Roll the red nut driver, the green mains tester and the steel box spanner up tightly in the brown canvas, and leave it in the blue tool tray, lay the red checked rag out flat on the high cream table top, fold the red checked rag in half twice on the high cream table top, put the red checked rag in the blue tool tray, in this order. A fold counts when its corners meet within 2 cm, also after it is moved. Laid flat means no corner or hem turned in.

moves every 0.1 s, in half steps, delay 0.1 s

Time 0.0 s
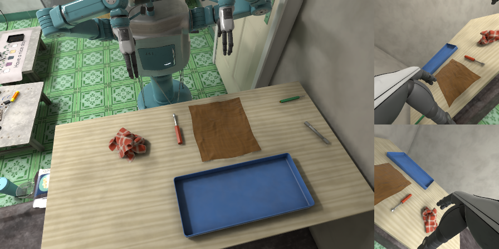C557 R447647415500600500517500401096t515488623i521606624m504606625e373622444 L535650449499600500483500599096t515512623i521394624m504394625e582640508

hold
Lm500502500
Li498500500m500519499
Li496500500m500544485
Li495500500m501555462
Lm502541456
Li498500500m502518469
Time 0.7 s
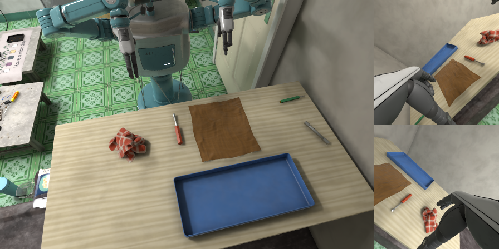C557 R447647415500600500517500401096t515488623i521606624m504606625e373622444 L535650449499600500483500599076t515512623i517395624m505447599e582640508

Lm501504487
Lm500501494
Li500501500m500500495
L491510486500508500500t500494501i500506501
L475524466500522500500t500489501i500511501
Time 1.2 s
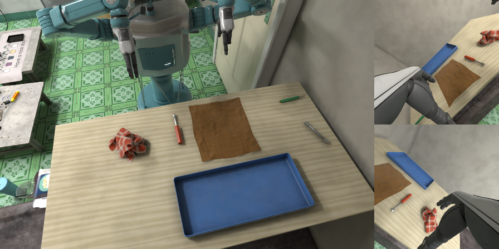C557 R447647415500600500517500401096t515488623i521606624m504606625e373622444 L535650449499600500483500599071t515512623i516396624m506457575e582640508

L463538449500532500500t500488501i500514498
L457542439500538500500t500489499i499514492
L456544438500540500500t500489494i500513485
L456544438500540500500t500488485i501511485
L456544438499540502500t500489484i501509491
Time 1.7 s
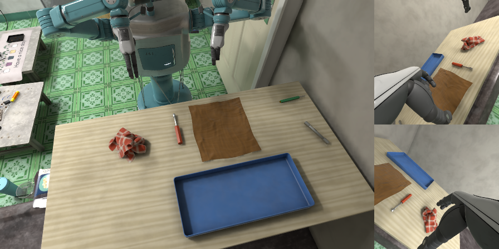C557 R447647415500600500517500401096t515488623i521606624m504606625e373622444 L525660435500600501514499599040t516493621i516419614m506457574e581643500

L456544438499540502500t500491488i500503497
L457544439497538501500t500495495i500503500e485512456
L457544439498538499500i500501500e480510451
L456544441500538500500t500498499i500502499e476514447
L455544440499540502500t501496499i501503499m500500498e472520442
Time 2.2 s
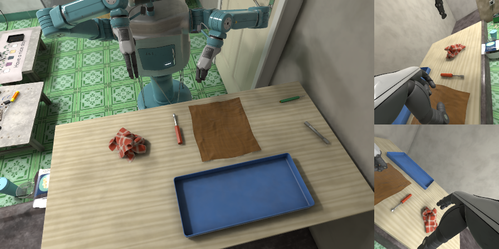C557 R447647415500600500517500401096t515488623i521606624m504606625e373622444 L513672419500600500547500588025t516482607i516426608m506457574e577646487

L456546438499540502500t501499500i500500499m500500501e466522439
L456544438500538500500i500499500m500500501
L456542441498538499500
L457542439497540501500
L456544438499540502500
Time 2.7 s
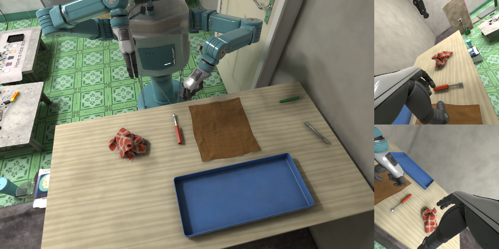C557 R447647415500600500517500401096t515488623i521606624m504606625e373622445 L502683403500600500575500566024t517480607i517426607m506457574e567651472

L456544438500540500500
L456544438498540499500
L456544438498538499500
L458542442498538499500
L462538444498536499500
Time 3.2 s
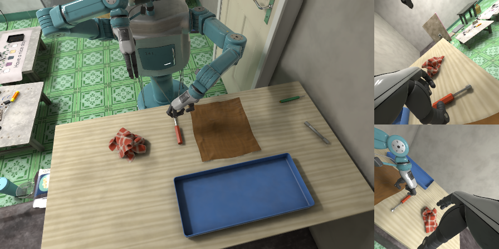C557 R447647415500600500517500401096t515488623i521606624m504606625e373622444 L490695387500600501593500536024t517480607i517426607m506457574e549659455

L471528460499526502500
L487514482
L500502496498502499500
hold
L501500498
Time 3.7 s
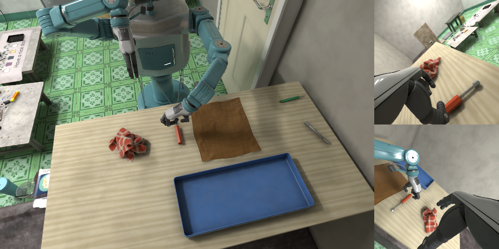C557 R447647415500600500517500401096t515488623i521606624m504606625e373622444 L485699381500600500598500521024t517480607i517426607m506457574e532662448

L501506498
L501522498
L502542496
L502554496
L502554496
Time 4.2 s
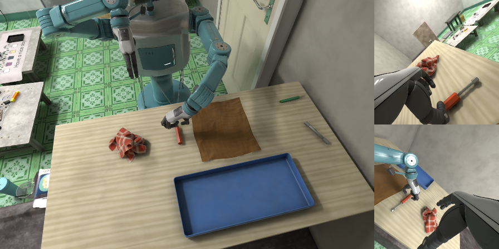C557 R447647415500600500517500401096t515488623i521606624m504606625e373622444 L485705380500600500598500521024t517480607i517426607m506457574e532665448

L501550498e504520500
L501546498
L501536498
L500524500
L499512502
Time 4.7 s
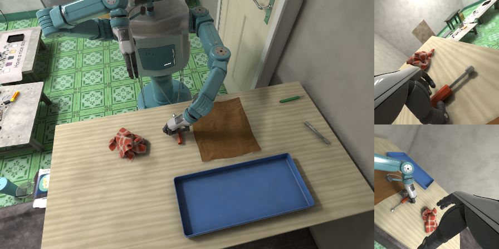C557 R447647415500600500517500401096t515488623i521606624m504606625e373622444 L486717380500600500598500521024t517480607i517426607m506457574e532670448

hold
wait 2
L501500498
L501502498
L500504500
L499506502
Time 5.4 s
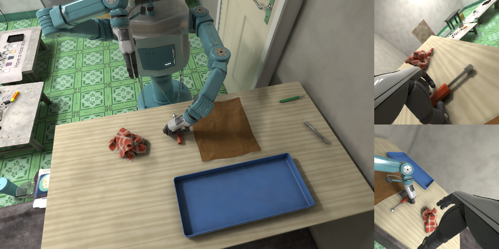C557 R447647415500600500517500401096t515488623i521606624m504606625e373622444 L486718380500600500598500521024t517480607i517426607m506457574e532671448

L500506500
L500506500
L500504500
L500504500
L500506500t500496500i500505501
hold
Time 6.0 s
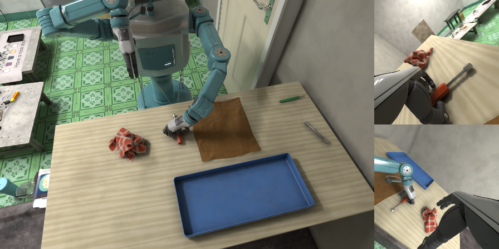C557 R447647415500600500517500401096t515488623i521606624m504606625e373622444 L486719380500600500598500521024t517480607i517426607m506457574e532672449

Lt500495500i500505500
Li501505500
Li501505500
Lt500503500i501505500
Li501505500
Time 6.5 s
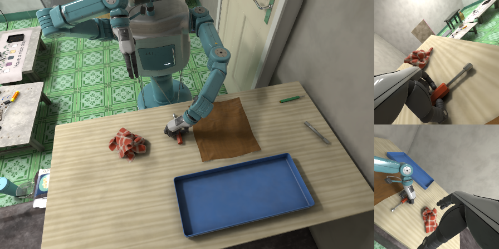C557 R447647415500600500517500401096t515488623i521606624m504606625e373622444 L485719380500600500598500521015t517475607i518434608m506457573e532672449

Li500505500
Li500505500
Li500505500
Lt500499499i500501499
Lt500496499i500502498m500499500
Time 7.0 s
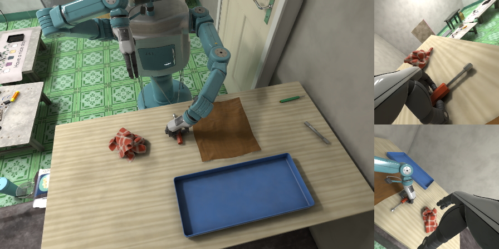C557 R447647415500600500517500401096t515488623i521606624m504606625e373622444 L485719380500600500598500521015t517478607i518440609m506457573e532672449

Lt501494498i501504497m500500497
Lt500493499i501506497
Lm500500497
L500502500t500495498i501508497m500500497
L500504500m500500497
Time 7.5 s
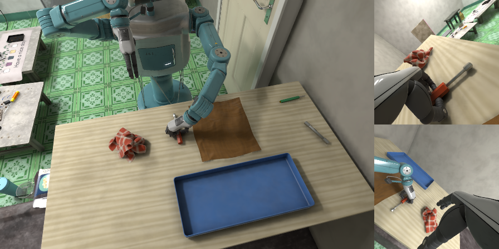C557 R447647415500600500517500401096t515488623i521606624m504606625e373622444 L486720380500600500598500521009t517473606i518441607m506456570e533672449

Lm500500497
L500504500m500500497
hold
Lm500500497
L500506500
hold
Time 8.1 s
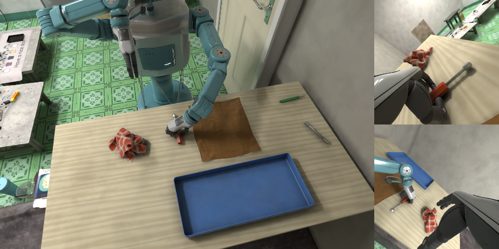C557 R447647415500600500517500401096t515488623i521606624m504606625e373622444 L486720380500600500598500521008t517472606i518441608m506456564e533673449

Lt500497499m500499499
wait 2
L500492500
L500480500
L498460499
L500442500
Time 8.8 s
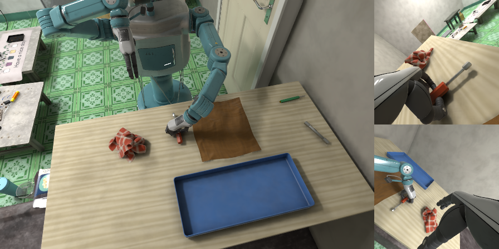C557 R447647415500600500517500401096t515488623i521606624m504606625e373622444 L486718380500600500598500521009t518472607i518441608m506455563e533672448

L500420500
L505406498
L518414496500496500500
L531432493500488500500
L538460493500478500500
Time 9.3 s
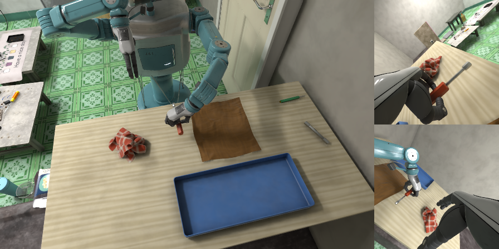C557 R447647415500600500517500401096t515488623i521606624m504606625e373622444 L488697379500600500597500523009t518472607i518441608m506455563e531662448

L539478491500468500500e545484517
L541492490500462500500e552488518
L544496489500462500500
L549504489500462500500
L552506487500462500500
